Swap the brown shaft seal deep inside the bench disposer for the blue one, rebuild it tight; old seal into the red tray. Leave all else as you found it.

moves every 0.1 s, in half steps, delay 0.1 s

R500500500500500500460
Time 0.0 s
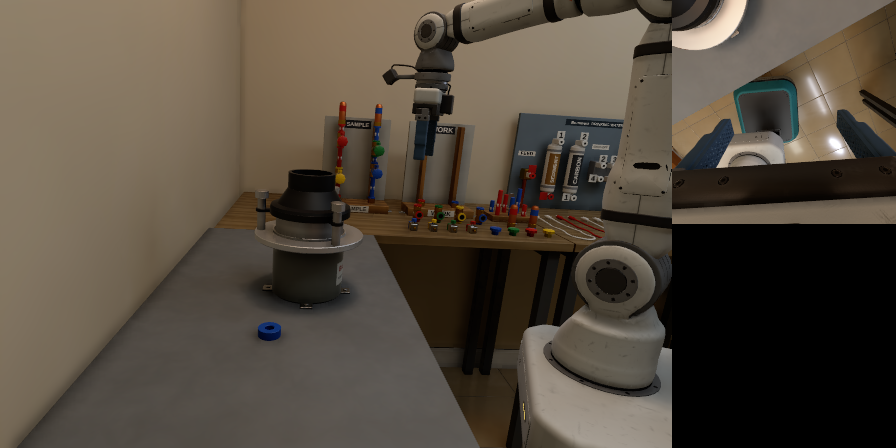C514 R545514473500600500535500594110e610447407

R493500493500500500460
R480500484500500500460
R461502469500498500460
R444502455500494500460
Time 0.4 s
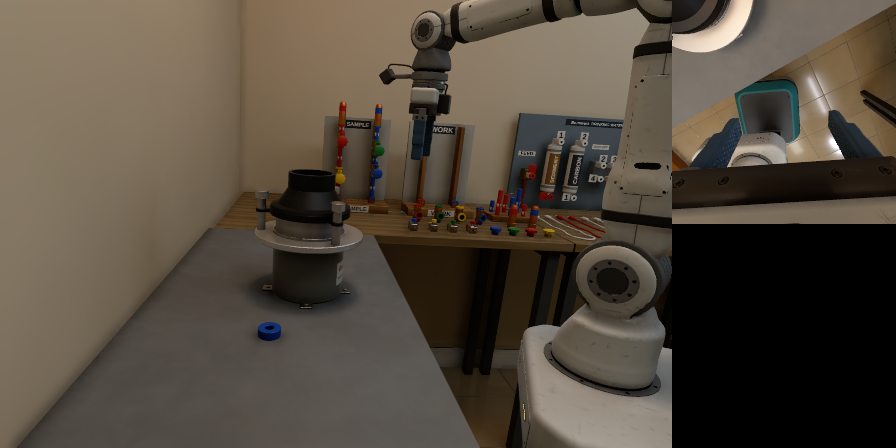C514 R542514470500600500535500594088e610447407

R428502439500492500460
R414504427499492502462
R406504421499490502500
R403504422499490502500
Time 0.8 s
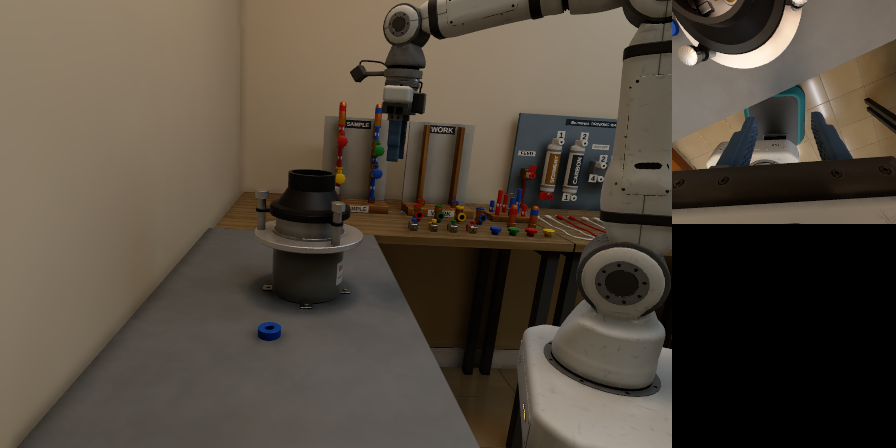C514 R526515457500600500529500596052e606447409

R406504424499490502500
R411504428499492502500
R428502439500494500500
R448502455
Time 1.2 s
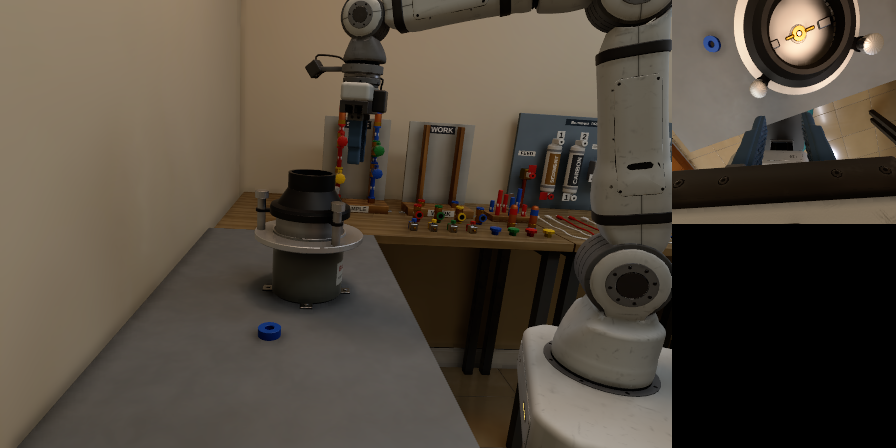C514 R507515441500600501523499597036e596448411

R471502475499498502500
R488500492
hold
R500500500
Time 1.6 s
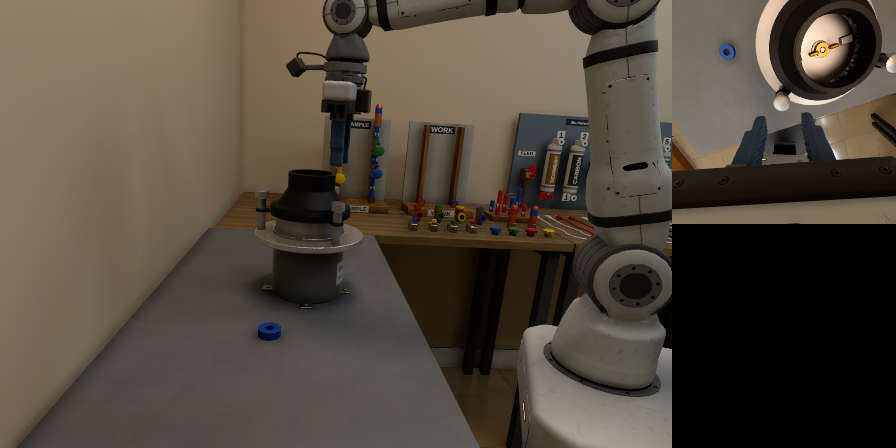C514 R501516436500600500522500598036e591449412

hold
R502508497
R505520493
R505540493
R502558497
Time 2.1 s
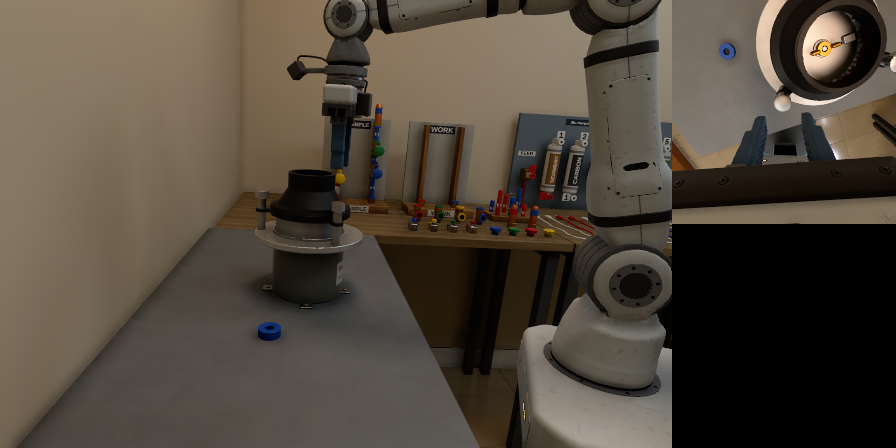C514 R502518436500600500522500598036e591449411

R500566500
R500566500
R500556500
R500540500
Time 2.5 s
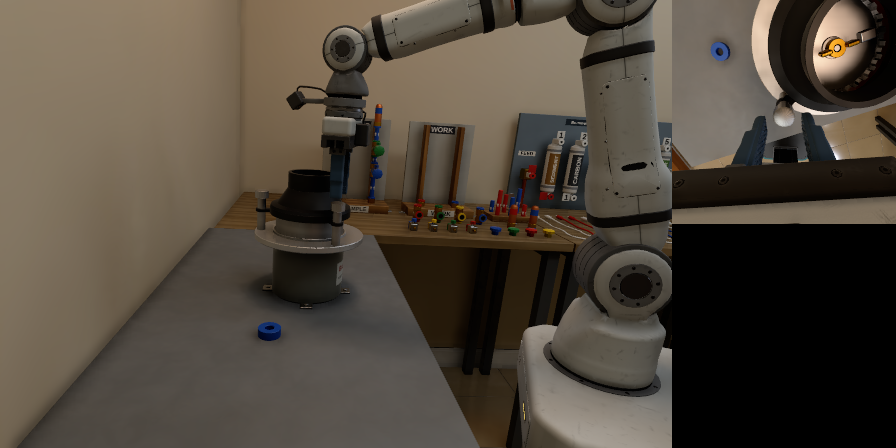C514 R502531435500600500522500598036e589450412

R500522500
hold
hold
R500498500498500499464
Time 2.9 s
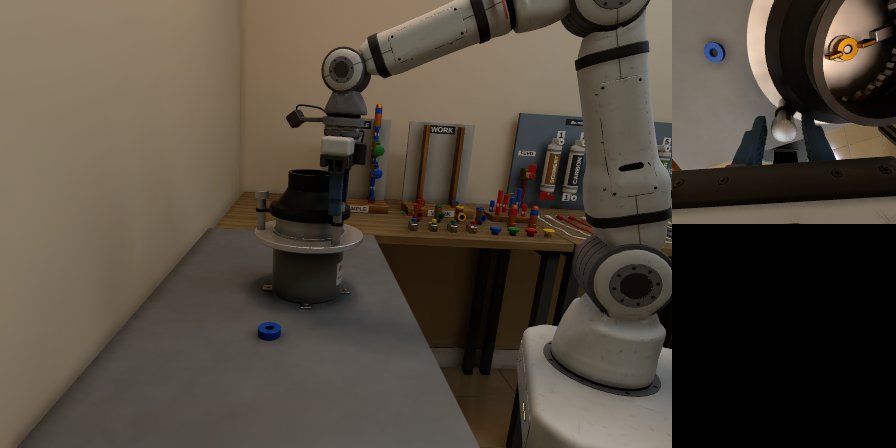C514 R502537435500600500522500598036e588450412

hold
R500500500500500500500
hold
hold
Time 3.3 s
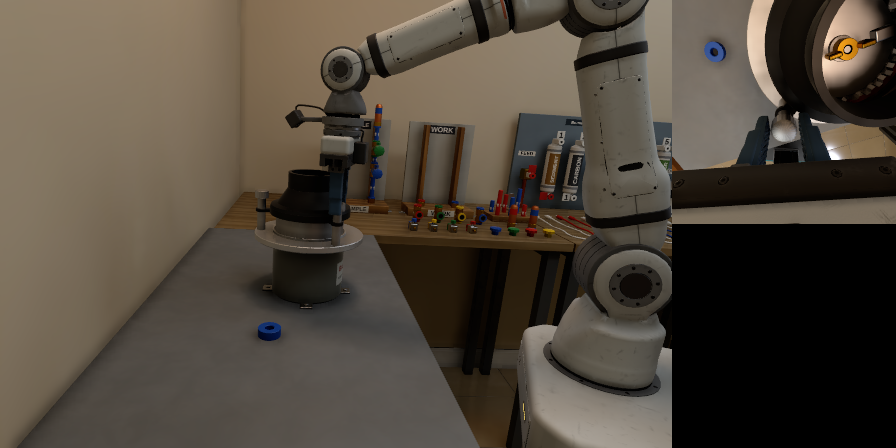C514 R502537435500600500522500598026e587450412

hold
hold
R501500498500472500500
R501500498500428500500
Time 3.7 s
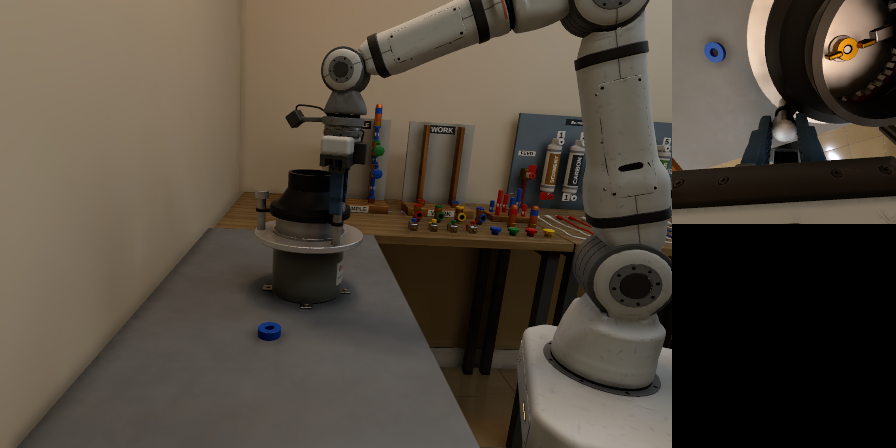C514 R502537435500600500520500598025e587450412

R501500498500400500500
R502500501500392500500
R502500501500420500500
R502500501500462500500
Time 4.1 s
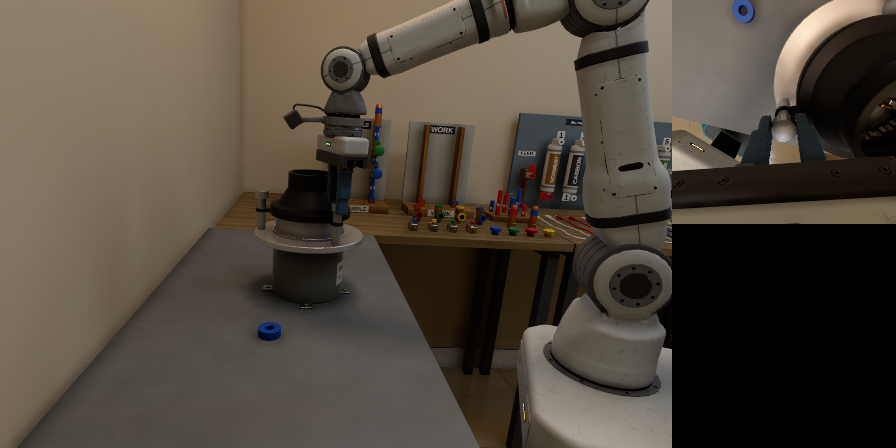C514 R502537435500600500448500586025e587450412

hold
hold
R502500501500502500510
R502498501
hold
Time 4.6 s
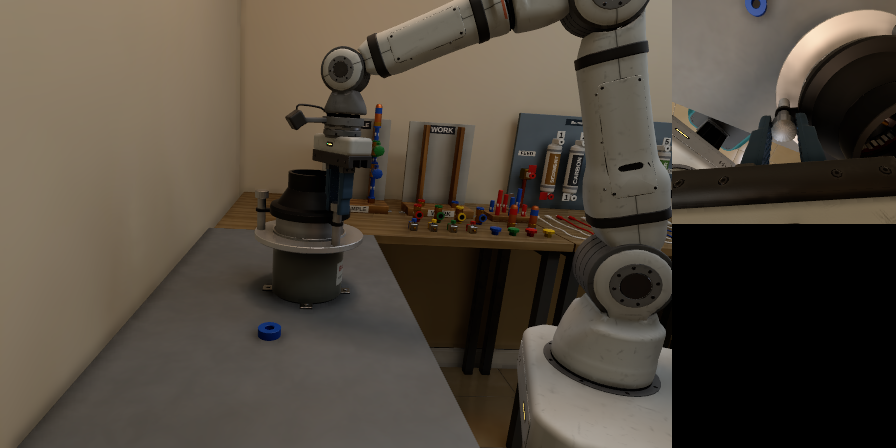C514 R502537435500600500444500583025e587450412

R500496500
R498498496
R491500482
R485502465
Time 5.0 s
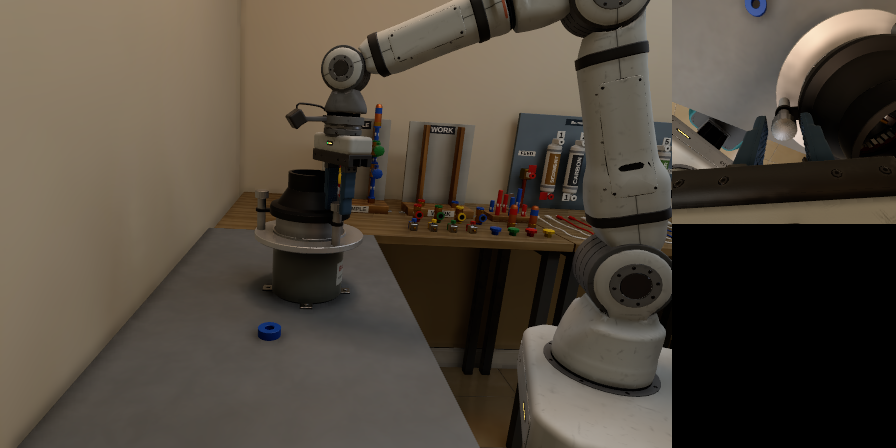C514 R502536435500600500445500583035e587450412

R500502454
R522502450
R546502471
R547500505
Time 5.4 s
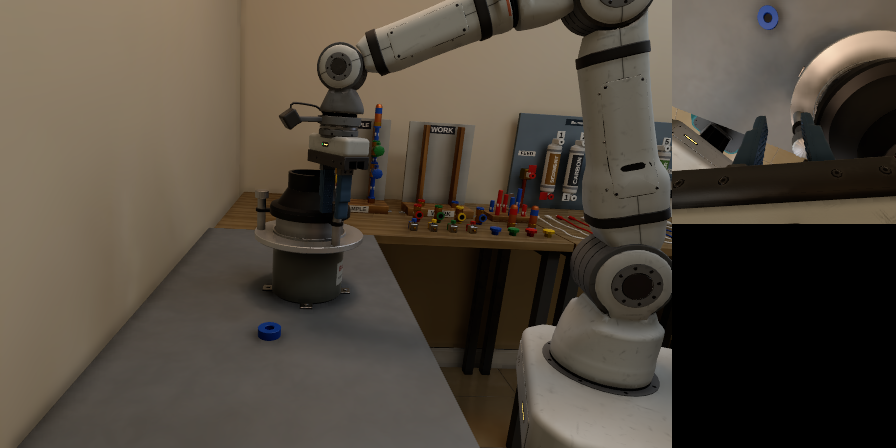C514 R503536426499600500444500583034e591449410

R544500528
R533500537
R507500543
R479500549
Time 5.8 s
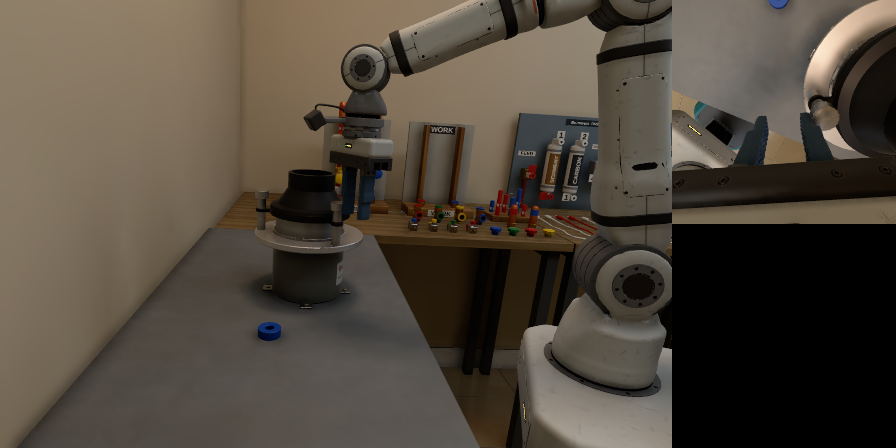C514 R510536429500600499445500583034e596448410

R459500528
R452500496
R451500469
R465500459
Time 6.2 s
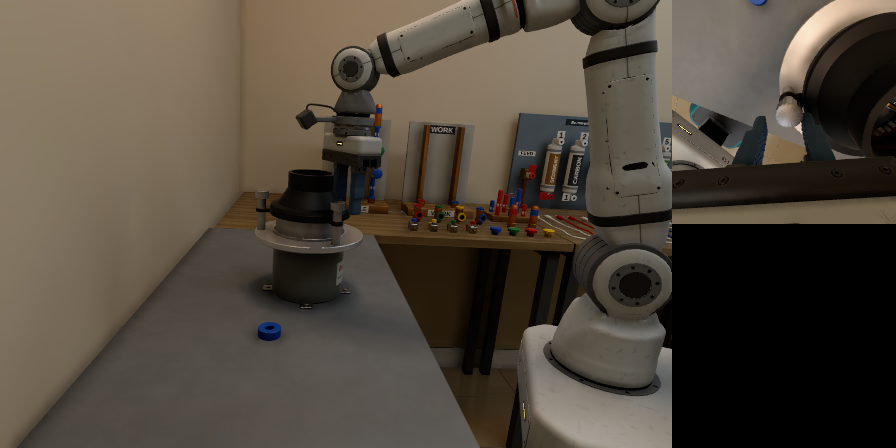C514 R505536436500600500446500584035e590449412

R494500455
R524500451
R545500473
R547498505
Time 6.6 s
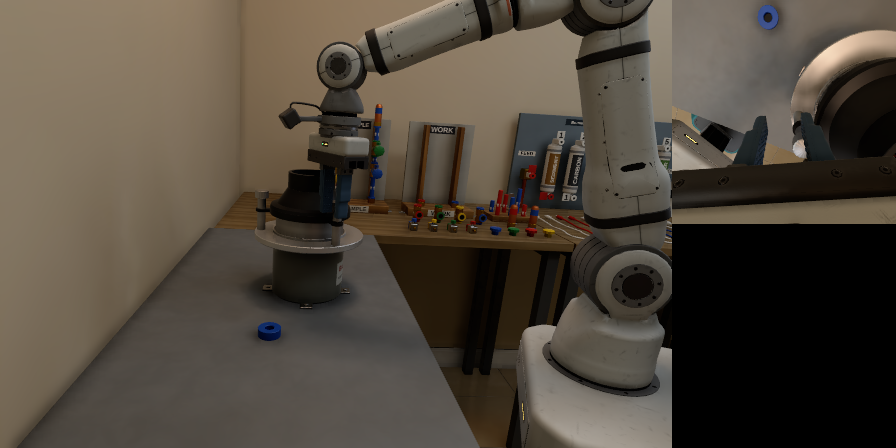C514 R501536427500600500445500583035e589449410

R544498528
R535498538
R507498543
R479498549
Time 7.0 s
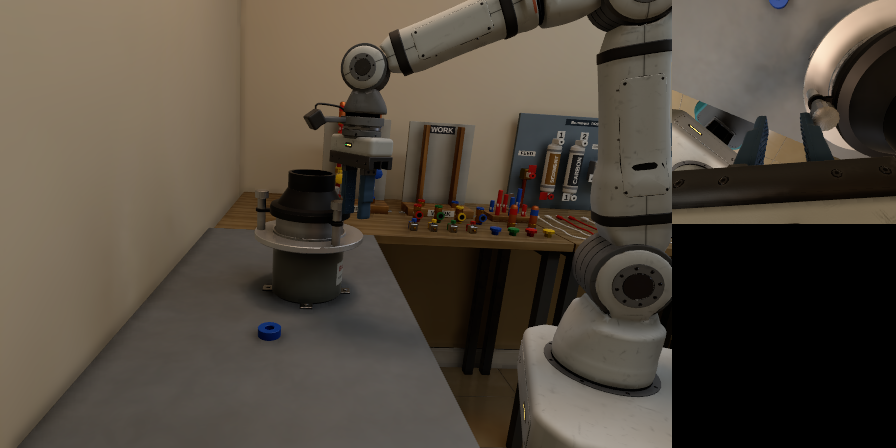C514 R511536430500600499445501583034e595448410

R458498527
R452500496
R453500470
R467498460
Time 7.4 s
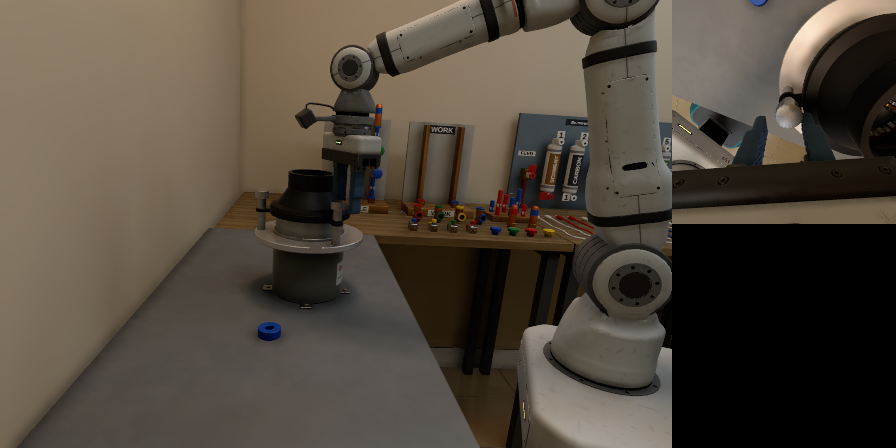C514 R504536435501600500446500584035e590449412

R494498455
R522498450
R546498471
R547498505
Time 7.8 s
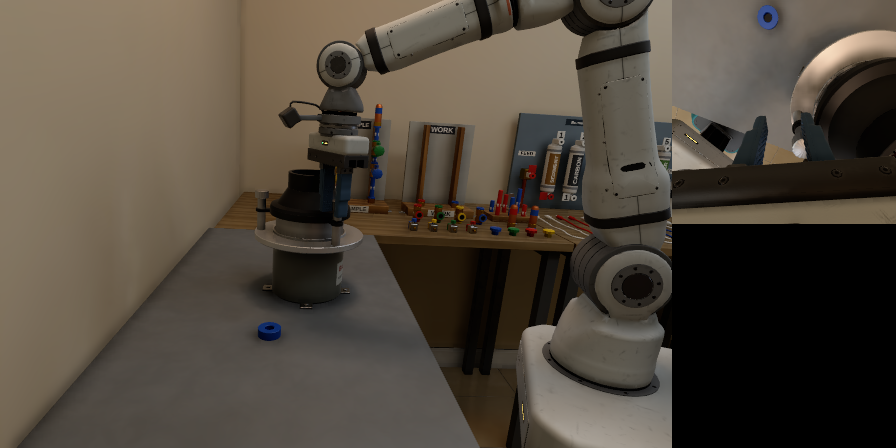C514 R501536427500600500445500583035e589449410

R543498529
R534500535
R506500541
R478502546
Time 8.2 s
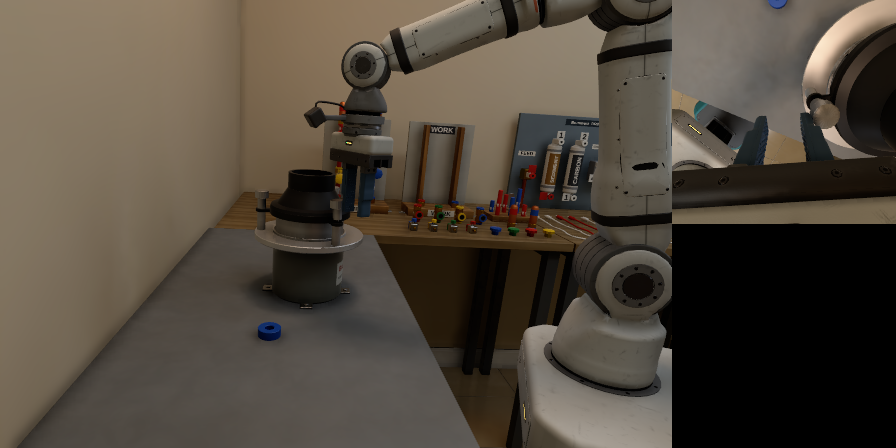C514 R511535431500600500445500583034e595448410

R458502530
R452502506
R469502496
R489500498
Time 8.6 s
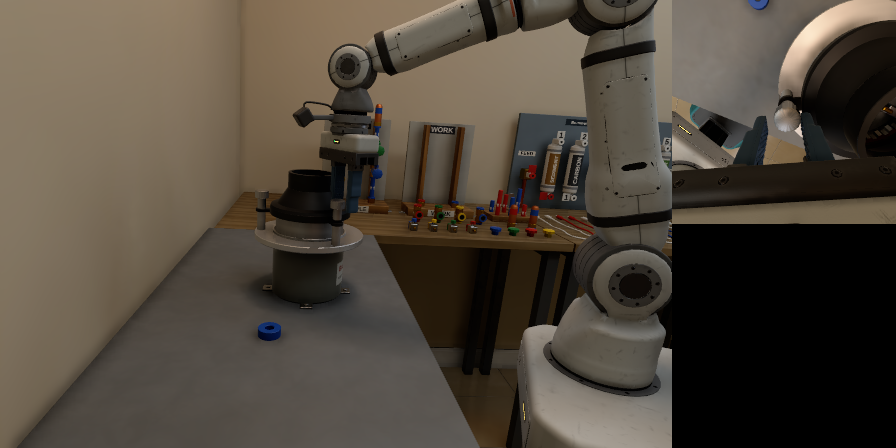C514 R503536435500600500445501584035e588450412

hold
hold
R500500500500500500465
hold
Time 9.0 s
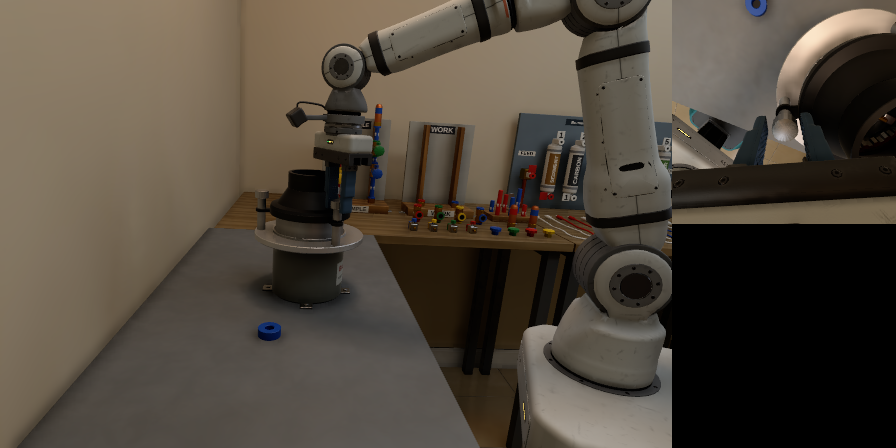C514 R502536435500600500445500584035e588450412

hold
hold
hold
hold
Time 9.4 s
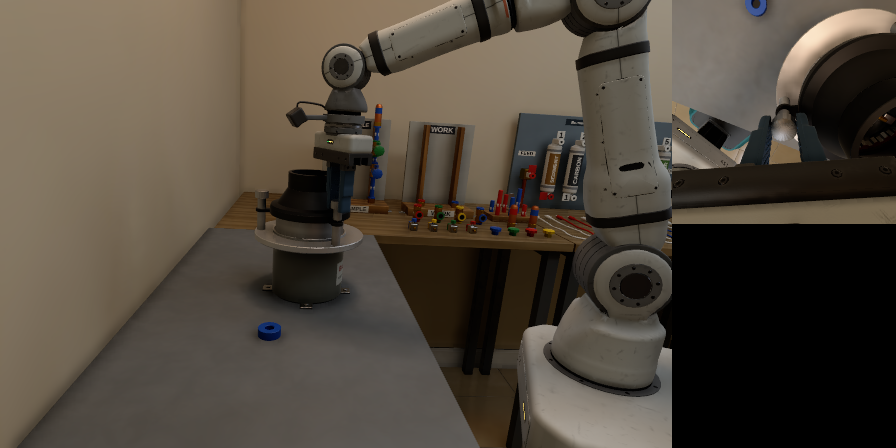C514 R502536435500600500445500584025e588450412

R500496500
R500482500
R500464500
R500448500
R502444497
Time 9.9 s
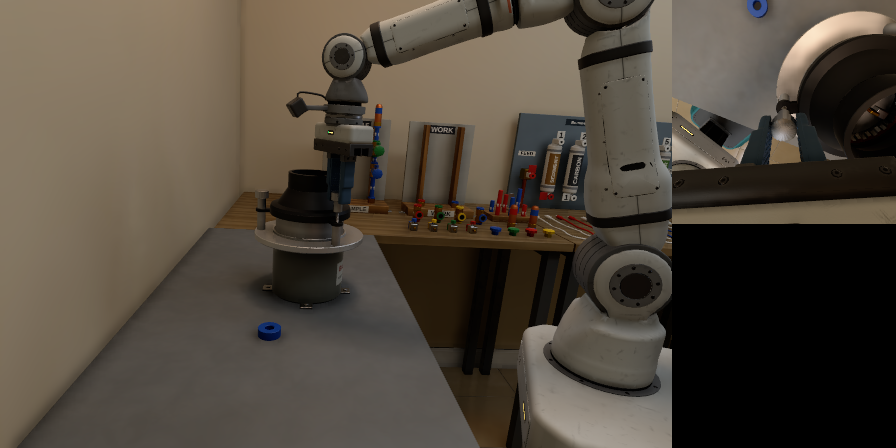C514 R502529435500600500445500584025e589449412

R510466482500502500500
R519496462500506500500
R531530437500518500500
R540554416500532500500
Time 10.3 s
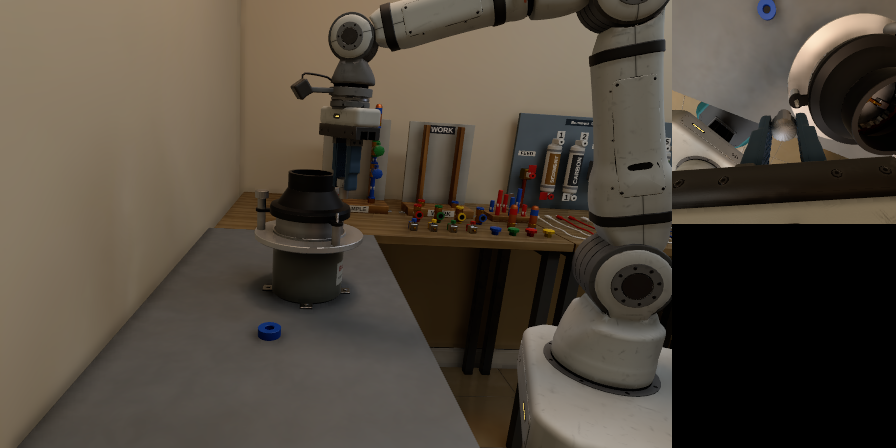C514 R505526430500600500448500585025e593449410

R544566407500540500500
R544570407498544499500
R544576411498546499500
R542578413500548500500
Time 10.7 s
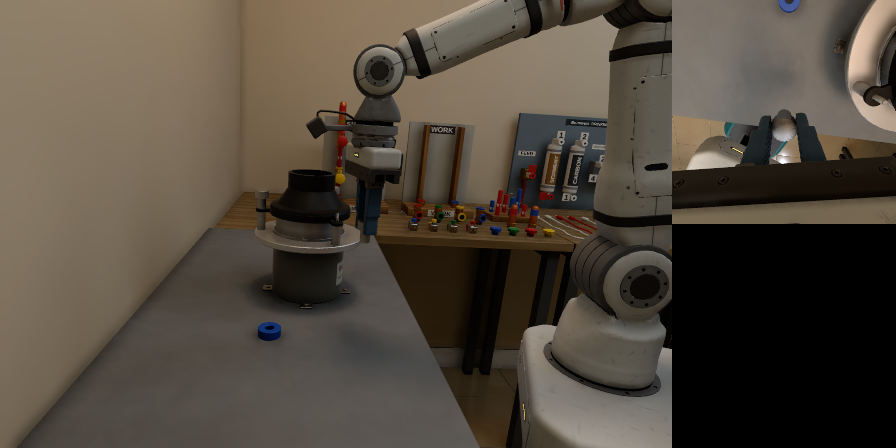C514 R514540410500600500476500597025e600448407

R541582414499548502500
R539586418497548501500
R537590424498546499500
R533590430498544499500
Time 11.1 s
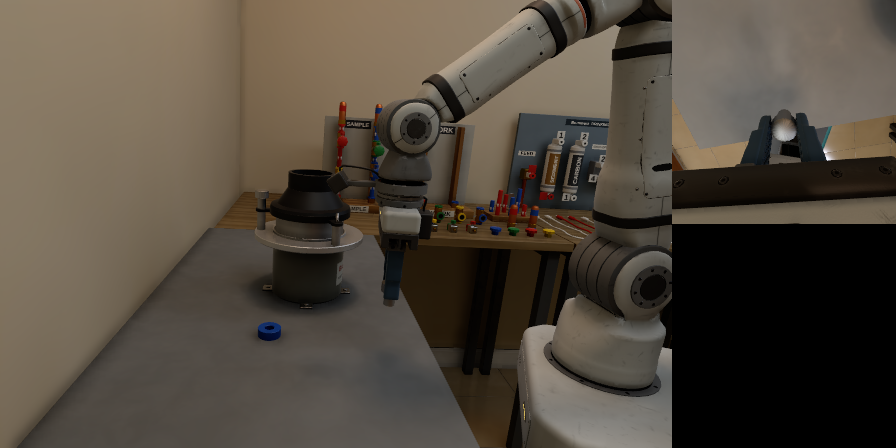C514 R523559392500600500511500599025e599448404

R526578448498534499500
R518564464499522502500
R509548480499512502500
R505534489
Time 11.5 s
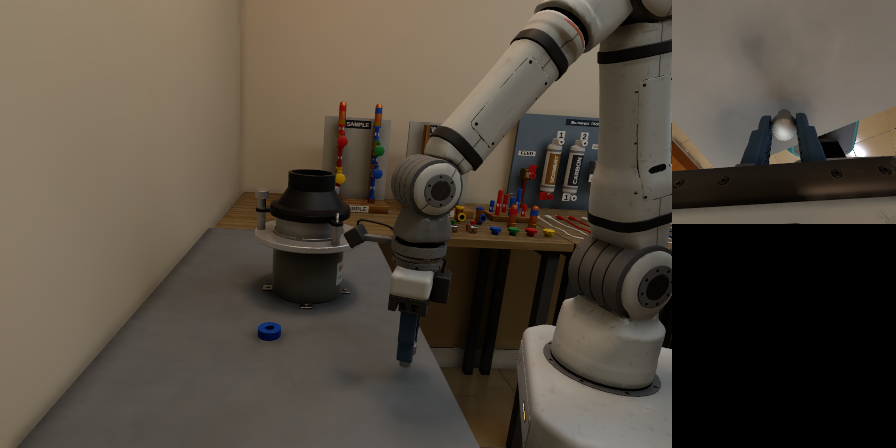C514 R528575382500600500532500595025e591449400

R501522496
R501514498
R500506500
hold
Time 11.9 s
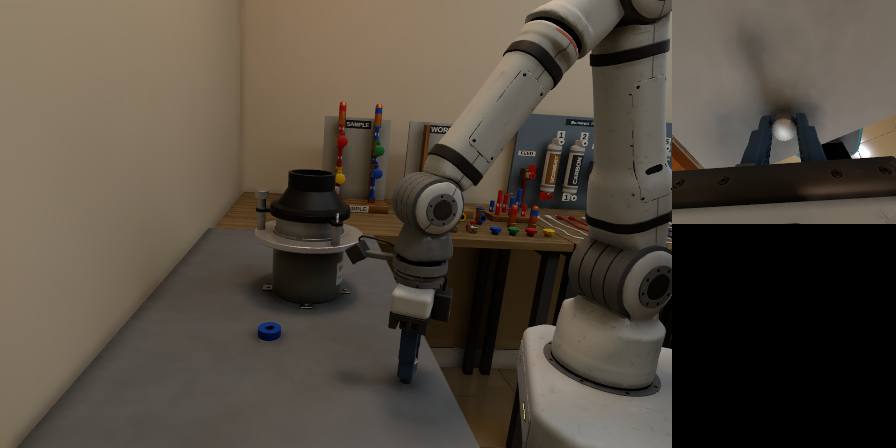C514 R528579381499600500533500594025e587450398

hold
R500504500501502498511
hold
R500502500500500500500
R502496501
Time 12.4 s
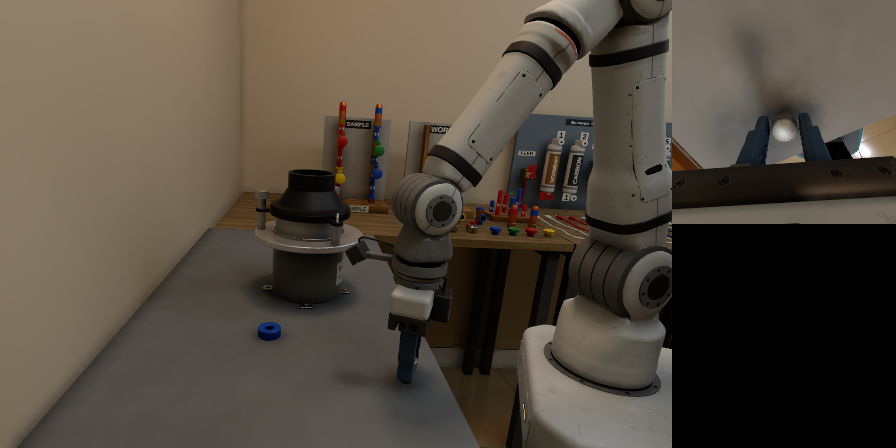C514 R528579381500600500534500594035e586450398

hold
R500494500
R500480500
R500462500
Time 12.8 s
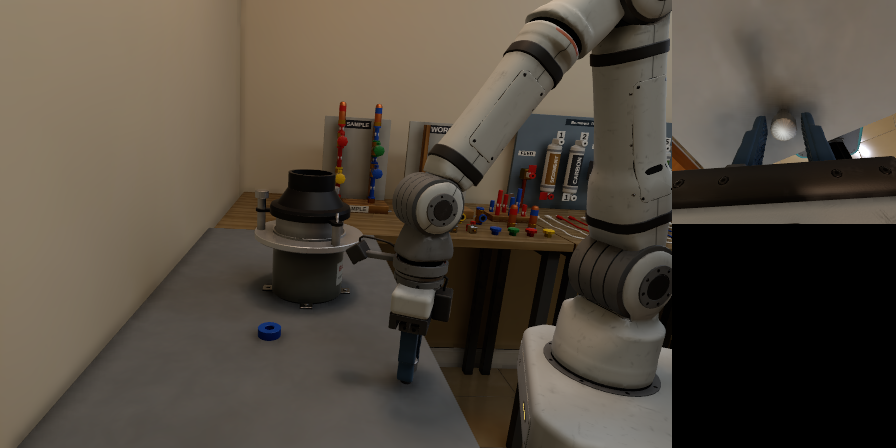C514 R528578381500600500534500594036e587450399

R499442504
R495428514500502500500
R489416538500506500500
R481412564500512500500
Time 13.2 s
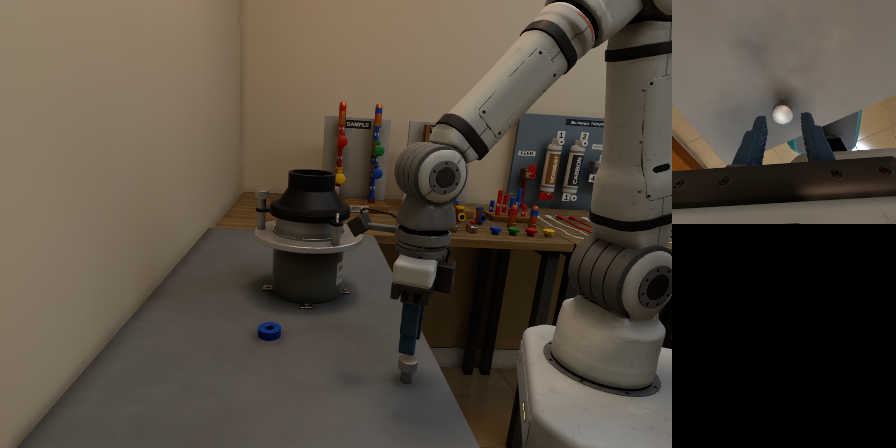C514 R528565383500600500535500594036e599448403

R473412583500520500500
R473414590501528498500
R472418595501532498500
R470420598500532500500
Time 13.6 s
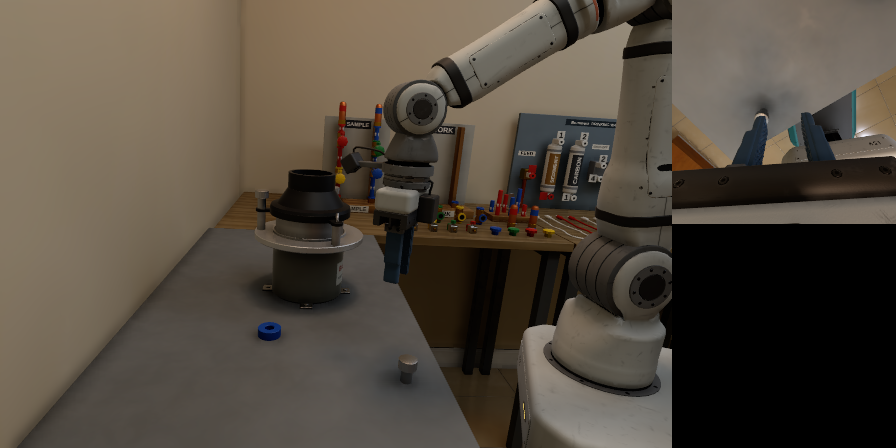C514 R523548398500600499547501588036e605447405

R469422602500532500500
R468426604503532499500
R467430606503532499500
R467434606503532499500
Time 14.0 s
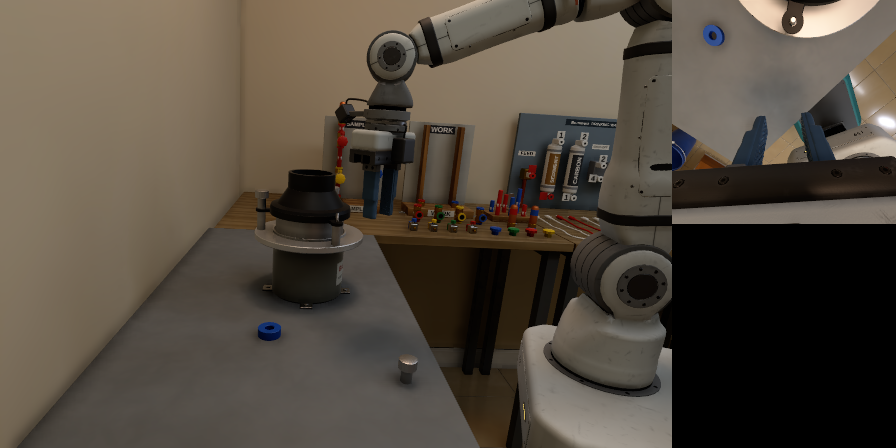C514 R517531420500600499566501575036e605447407

R466438610501532498500
R465442612500532500500
R464450616502532501500
R466462617503532499500
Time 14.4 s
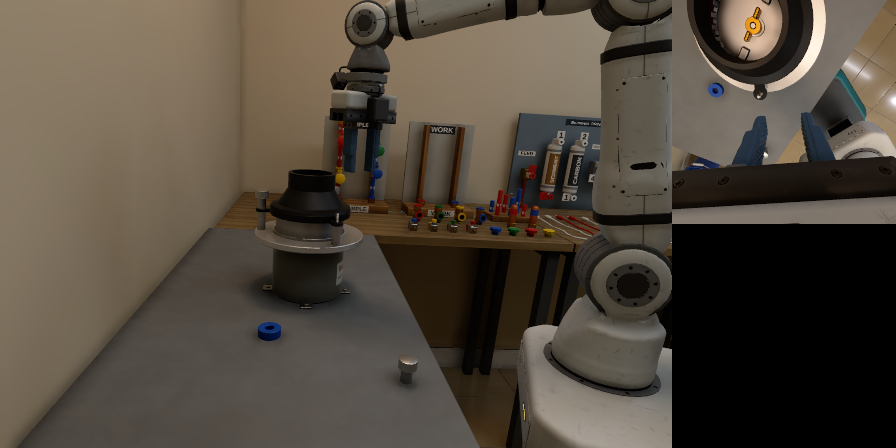C514 R510517443500600499582501557036e596448411

R465482619501532498500
R464508613500528500500
R473546590502522501500
R482580563502516501500
